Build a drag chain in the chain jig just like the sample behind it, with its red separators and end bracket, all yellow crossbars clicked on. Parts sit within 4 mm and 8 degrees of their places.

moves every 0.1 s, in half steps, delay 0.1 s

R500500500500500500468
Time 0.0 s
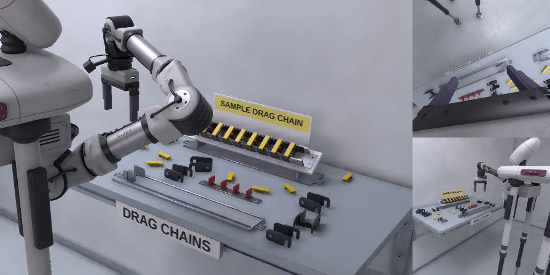C522 R442642637500600500433500574110e489612566

R506504507
R515512516500504500500
R532524532500508500500
R549538553500512500500
R563552568500520500500
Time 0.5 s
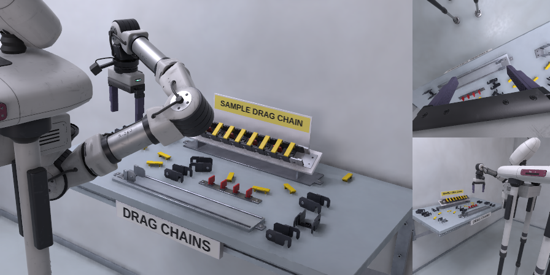C522 R446645642500600499436500577110e490613567

R574560580501526498500e507514532
R578562584503530499500
R580562585503534499500
R580562585503536499500
R579562587501536498500
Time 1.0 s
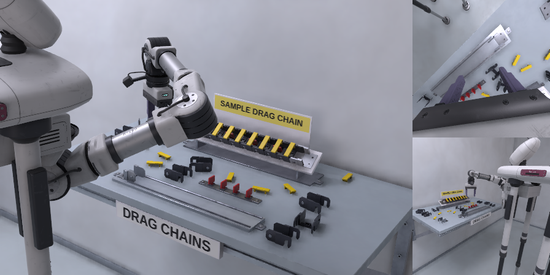C522 R466662664499600499458500591078e492618578

R579564587501536498500
R579564587503536499500
R580562585503536497500
R578564584502532496500
R572566579503528499500
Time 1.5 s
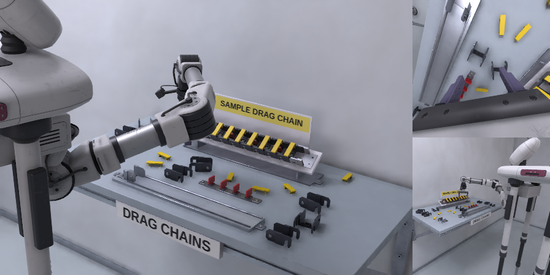C522 R487679687500600499490501600078e493627595

R562568568503522499500
R543558546501516498500
R521544523501508498500
R507526510503504499500
hold
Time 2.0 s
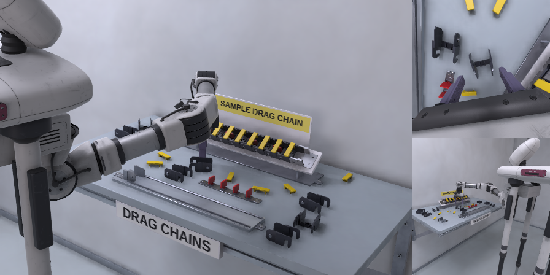C522 R499694700500600499505501600078e490637609

hold
hold
R497510503
R492522503
R492538503
R497548501
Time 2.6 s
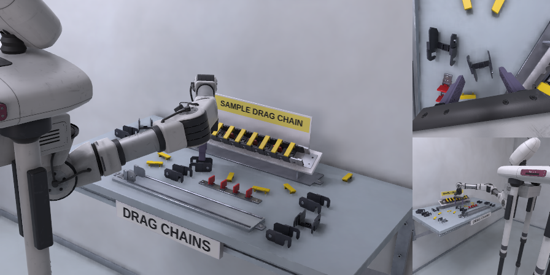C522 R498697700500600500506500600078e491638610

R499544502
R502532501500500500464
R500516500
hold
hold
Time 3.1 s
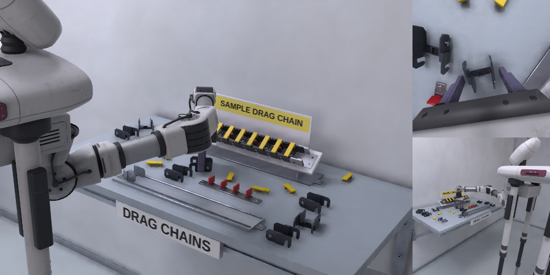C522 R497707701500600500506500600078e491643610

hold
hold
R500498500
R500486500
R498472499
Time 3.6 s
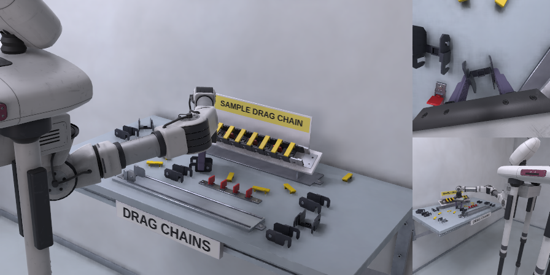C522 R497706700500600500506500600053e491643610

R490450493500506500500
R475436482500514500500
R449442463500522500500
R424462446500530500500
R409484434500536500500
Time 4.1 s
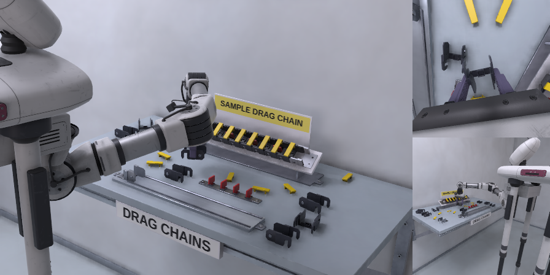C522 R489693695500600501518499598053e492635605

R402496431499538502500e506464448
R399500428499538502500
R401502429497538501500
R411502435499532502500e507502470
R426502446499522502500e510516478
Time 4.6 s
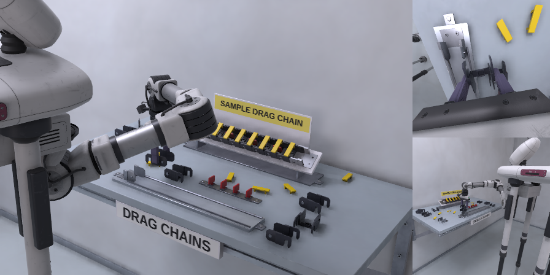C522 R464691676501600500550499586053e493625591

R447502463499514502500
R466500478499508502500
R483500490
hold
hold
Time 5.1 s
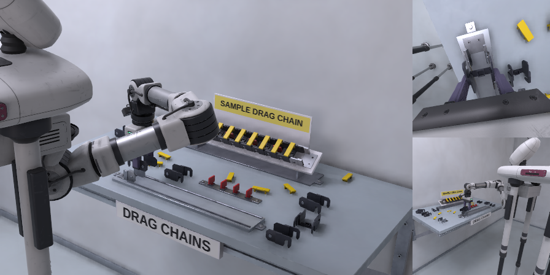C522 R453692668500600500558500581053e495626587

hold
R499512497
R500526496
R499538497
R498542499
R500538500498500499500
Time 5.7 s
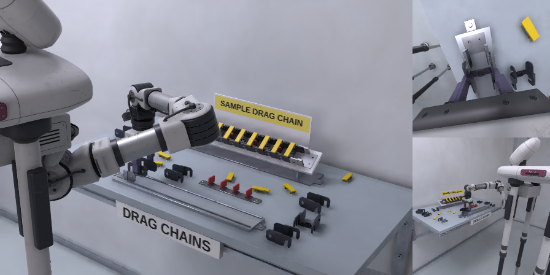C522 R453697668500600500558500581053e495629588

R500530500
R500522500
R500514500
hold
hold
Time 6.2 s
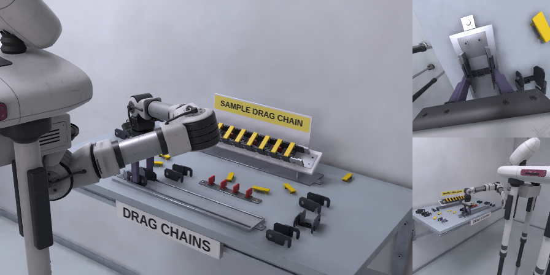C522 R453704668500600500558500581053e496632589

R500500500500500500500
hold
hold
hold
R500500500500500500514
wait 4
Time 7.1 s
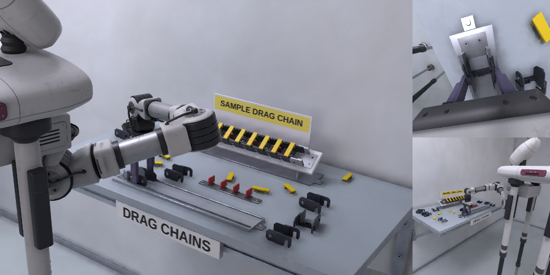C522 R453704668500600500558500581066e496632589

hold
hold
R502490501
R503478499498500499500
R510462502
R519452511500498500511
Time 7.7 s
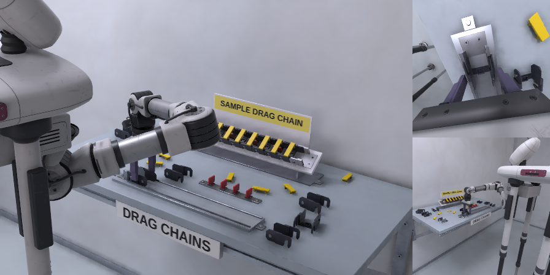C522 R453700668501600499558500581067e496631589

R548460524500496500500
R582478542500494500500
R594496549499494502500
R590504548502494501500
R569506536
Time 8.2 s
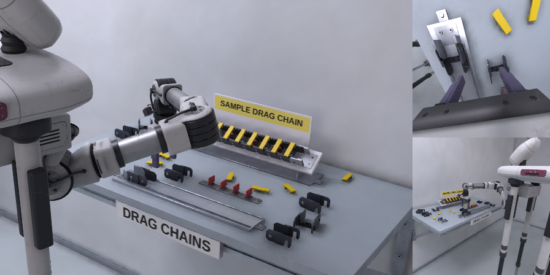C522 R471694677500600499555501584078e495630589

R545504523501498498500
R524502511
hold
hold
hold
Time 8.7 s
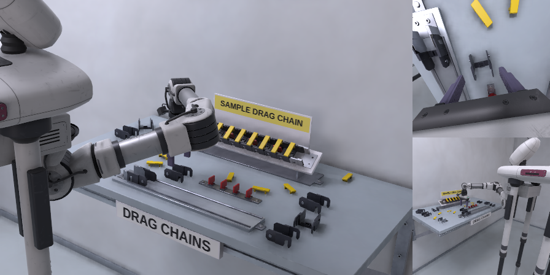C522 R480694681500600500554500584078e495633592

R498512504
R498524505
R498540504
R500548500
R500544500
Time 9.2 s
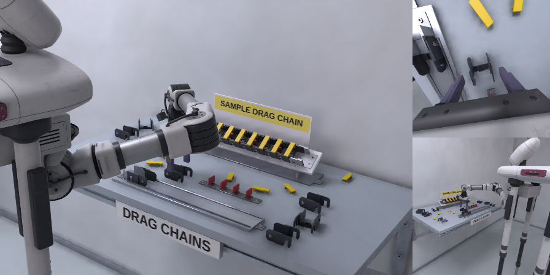C522 R480701682500600500554500584078e496635593

R500530500500500500464
R498516499
hold
hold
hold
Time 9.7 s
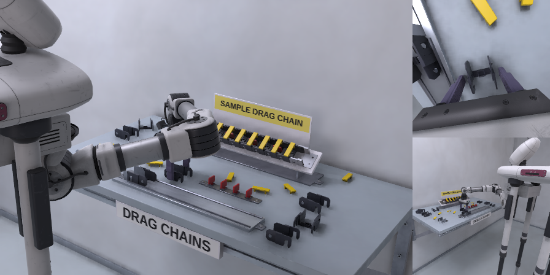C522 R479706682500600500554500584068e496638593

hold
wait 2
R500498500
R502486501
R500472500500506500500
R497462497500538500500
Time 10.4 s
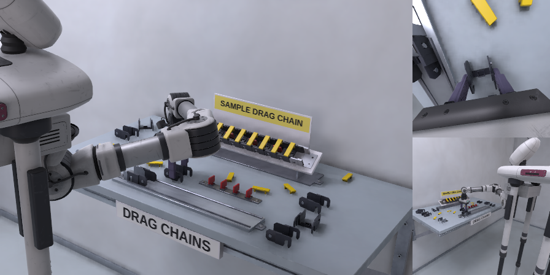C522 R479705682500600500553500584053e496638593

R494458493500570500500
R492462490500586500500
R490470489500588500500
R487478485501588503500
R486482483501588503500
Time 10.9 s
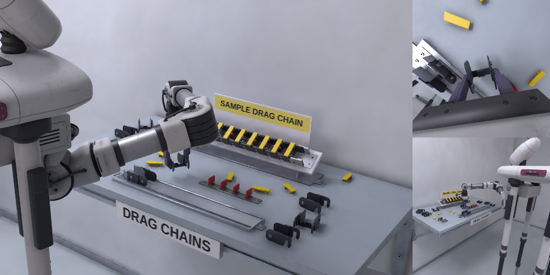C522 R478695680501600500592500539053e495629591

R485486480500588500500e503498484
R484490482500588500500e502498486
R484494482500588500500e501498487
R485494480500590500500e504504486
R483496479499590502500e502498486
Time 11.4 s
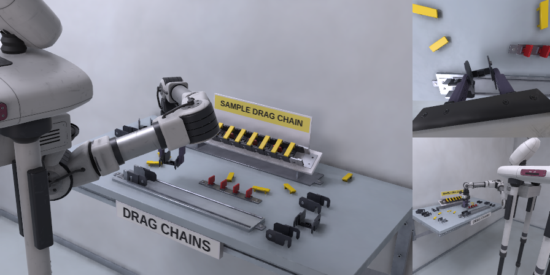C522 R474692675500600500591500458053e494626587

R483498479499588502500e502500486
R482500481500588500500e504506486
R483500479500588500500e500496485
R484500477500588500500e503504484
R480500476499590502500e503506484
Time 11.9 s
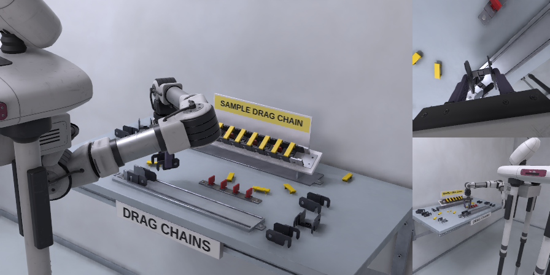C522 R469691670500600500530500405053e495626583

R478500475499590502500e499490484
R478500475500586500500e499492482
R478500475500572500500e503506484
R481500478499556502500e502506486
R489500486499532502500e500498491
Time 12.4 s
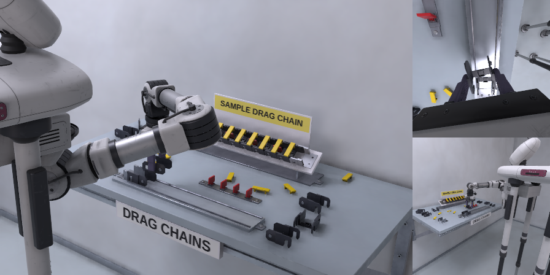C522 R464691663500600500454500411053e496626578

Re499496497
hold
R500500500500500500500
hold
R500502500
R498512504
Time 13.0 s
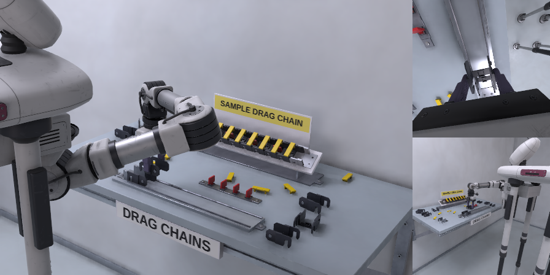C522 R462691661500600500442500419053e496626577

R497524507
R498538505
R499544502
R500540500
R500532500
